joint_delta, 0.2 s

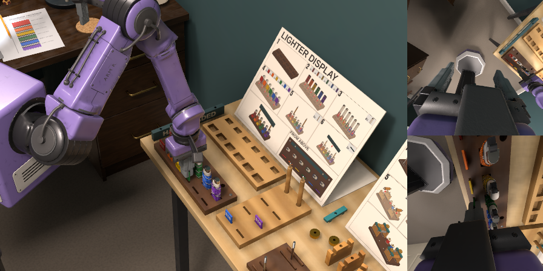R joints 140 6 -12 124 16 -18 -85, 386 -329 53, 0 0 -100, 90 -44 0, 3. L joints 151 -3 36 84 8 -84 66, 491 17 324, 0 0 -100, 4 -100 0, 94. Torso joints 741. Base. Camera -503 -968 1225, 60 40 -69, 55 -84 0

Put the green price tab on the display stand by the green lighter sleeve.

R499501500501500502499497 B500500500
